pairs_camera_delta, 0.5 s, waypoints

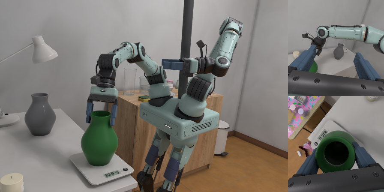R -159 91 864, -11 98 -18, -99 -10 7, 78. L 87 -131 963, -100 -5 0, 2 -25 97, 94. Camera 493, 8 -97 -24

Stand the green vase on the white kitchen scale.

R: position x=-1 y=+0 z=+0 grip=+16 | L: position x=-1 y=+0 z=+1 rotation rx=+0.0 ry=-0.1 rz=-0.2
